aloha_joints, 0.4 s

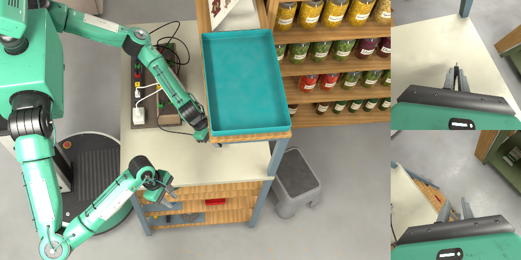R joints 2 59 1 127 39 -98 -119, 484 -478 202, 38 -27 -89, -58 -82 1, 28. L joints 63 -5 -89 56 43 -46 -140, 706 -203 52, 49 -37 -79, -58 -81 2, 11. Torso joints 717. Base. Camera 512 -987 1649, 6 47 -88, 99 -15 -1
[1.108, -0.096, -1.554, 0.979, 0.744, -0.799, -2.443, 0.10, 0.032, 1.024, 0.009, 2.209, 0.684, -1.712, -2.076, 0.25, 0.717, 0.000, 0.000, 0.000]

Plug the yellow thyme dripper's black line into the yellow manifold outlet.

[1.129, 0.038, -1.487, 1.235, 0.708, -0.897, -2.271, 0.05, 0.034, 1.024, 0.008, 2.211, 0.683, -1.714, -2.074, 0.25, 0.717, 0.000, 0.000, 0.000]
